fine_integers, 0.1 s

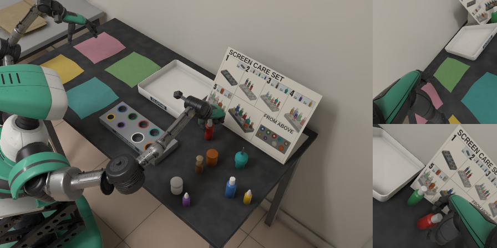R 756 -219 82, 0 -2 -100, 95 32 -1, 49, tips 15 16 124, 23 79 125, 6 80 125, -10 40 66, -21 39 59. L 469 382 215, 0 0 -100, -100 0 0, 96, tips 15 12 123, 21 -106 124, 4 -106 125, -13 -107 122, -28 -104 102. Base. Camera 219 -967 1124, 33 57 -75, 87 -49 1
75588,-21880,8196,18205,25459,-228,4930,1521,1553,12444,2347,7941,12517,620,8025,12487,-979,4038,6570,-2087,3921,5920,46902,38192,21463,-22195,22200,-35,9600,1510,1200,12309,2107,-10569,12422,399,-10623,12529,-1252,-10688,12155,-2808,-10444,10218,0,0,0

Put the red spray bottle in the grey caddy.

75622,-21875,7542,18200,25460,-225,4620,1521,1453,12444,2447,7941,12517,620,8025,12587,-979,4038,6670,-2087,3921,6020,46894,38197,21471,-22194,22199,-37,9600,1510,1200,12309,2107,-10569,12422,399,-10623,12529,-1252,-10688,12155,-2808,-10444,10218,0,0,0
